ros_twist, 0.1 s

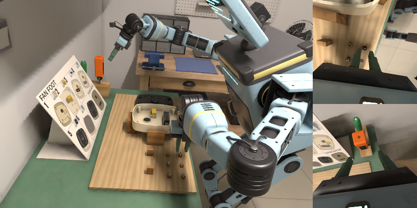R 674 -345 1035, 52 -4 -85, -8 -100 0, 76. L 365 173 860, -1 -9 -100, -100 7 0, 23. Base. Camera 572 849 1450, -11 -86 -50, -99 8 9

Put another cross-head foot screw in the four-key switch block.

right_twist: {linear: {x: 0.000, y: 0.000, z: 0.000}, angular: {x: 0.00, y: 0.00, z: 0.00}}
right_gripper: {position: 0.076}
left_twist: {linear: {x: 0.000, y: 0.000, z: -0.031}, angular: {x: 0.04, y: 0.00, z: 0.04}}
left_gripper: {position: 0.023}
cmd_vel: {linear: {x: 0.000, y: 0.000}, angular: {z: 0.00}}
